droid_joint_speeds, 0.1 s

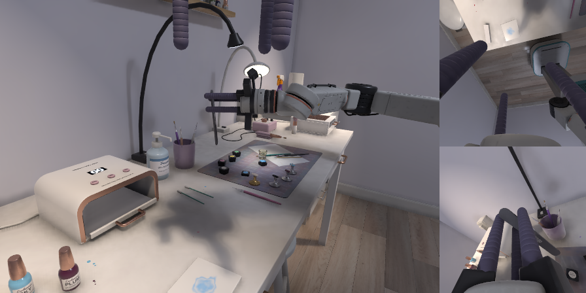R joints 92 22 92 100 -12 71 53, 770 103 239, 95 31 -6, 32 -92 21, 29. L joints 159 -16 -54 84 65 -117 -9, 495 444 372, 0 0 -100, 0 -100 0, 116. Torso joints 515. Camera 349 713 349, 50 -80 -31, -84 -54 3

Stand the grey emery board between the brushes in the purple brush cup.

[-0.09, -0.19, 0.04, -0.28, -0.47, 0.42, 0.37, 1.00, 0.00, 0.00, 0.00, 0.00, 0.00, 0.00, 0.00, 0.00, 0.000]
